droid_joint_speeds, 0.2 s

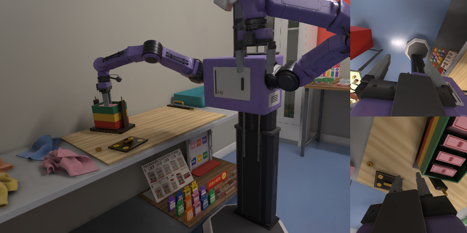R joints 119 7 -72 77 83 -92 -3, 426 -626 214, 0 -1 -100, -71 -70 0, 40. L joints 159 59 62 115 4 -135 104, 351 240 409, 0 0 -100, 0 -100 0, 94. Torso joints 733. Base. Camera 1107 660 510, -65 -70 -28, -72 69 -8

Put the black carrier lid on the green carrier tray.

[0.11, -0.69, 0.15, 0.71, 0.06, 0.18, -0.93, 0.49, 0.00, -0.01, 0.00, -0.02, 0.01, -0.01, 0.00, 0.00, -0.006, 0.000, 0.000, 0.00]
